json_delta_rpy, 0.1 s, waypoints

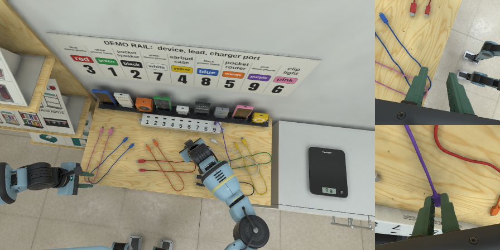R 623 -206 34, 32 26 -91, -66 75 -2, 11. L 418 159 157, 6 -40 -91, -99 -14 0, 30. Base. Camera 388 -232 1123, 30 4 -95, 12 -99 0

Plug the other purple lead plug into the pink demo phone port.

{"right": {"position": {"x": 0.3, "y": -1.6, "z": 32.8}, "rotation": {"roll": -9.2, "pitch": -2.7, "yaw": 9.4}, "grip": 0.00}, "left": {"position": {"x": -0.5, "y": 0.2, "z": 0.4}, "rotation": {"roll": -0.1, "pitch": -0.3, "yaw": 0.1}}, "base": {"forward": -0.2, "left": 0.2, "turn_left": 0.0}}
